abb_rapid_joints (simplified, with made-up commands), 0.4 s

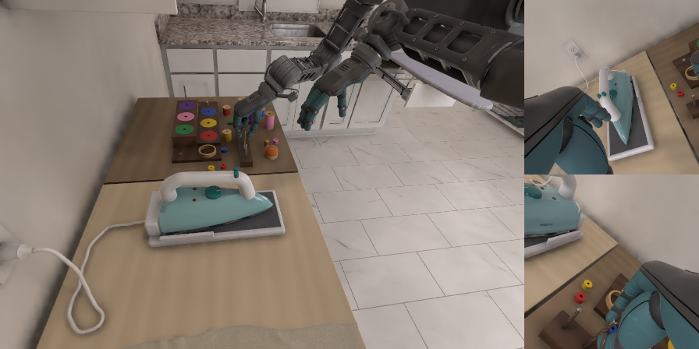R joints 4 22 -29 112 -6 -71 42, 506 -159 91, 10 -1 -99, 99 -9 10, 7, tips 15 31 125, 15 63 126, 6 44 74, -10 40 66. L joints 78 39 -94 136 38 -93 96, 395 60 255, 0 0 -100, -100 0 0, 96, tips 15 12 123, 21 -106 124, 4 -106 125, -13 -107 122. Torso joints 550. Base. Camera 778 494 567, -34 -65 -68, -91 42 6
T_ROB_R: MoveAbsJ [4.3,21.5,-29.3,111.7,-6.5,-70.7,41.8], v10, fine, tool0;
T_ROB_R: g_MoveTo 7.1;
T_ROB_R: Set_thumb [14.9,31.1,124.6];
T_ROB_R: Set_index [15.2,62.8,126.1];
T_ROB_R: Set_middle [6.4,43.5,73.9];
T_ROB_R: Set_ring [-10.1,40.3,65.7];
T_ROB_L: MoveAbsJ [78.0,39.0,-93.9,135.8,38.3,-93.0,96.5], v10, fine, tool0;
T_ROB_L: g_MoveTo 96.0;
T_ROB_L: Set_thumb [15.0,12.0,123.1];
T_ROB_L: Set_index [21.0,-105.7,124.2];
T_ROB_L: Set_middle [4.0,-106.3,125.3];
T_ROB_L: Set_ring [-12.5,-106.9,121.6];
Set_torso [549.8];
Set_base [0.0,0.0,0.0];

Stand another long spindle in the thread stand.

T_ROB_R: MoveAbsJ [4.3,21.1,-29.4,111.5,-7.1,-70.9,42.2], v10, fine, tool0;
T_ROB_R: g_MoveTo 0.0;
T_ROB_R: Set_thumb [14.9,37.1,124.6];
T_ROB_R: Set_index [16.3,54.7,126.2];
T_ROB_R: Set_middle [6.4,43.6,74.1];
T_ROB_R: Set_ring [-10.1,40.2,65.1];
Set_base [0.0,-0.1,0.0];
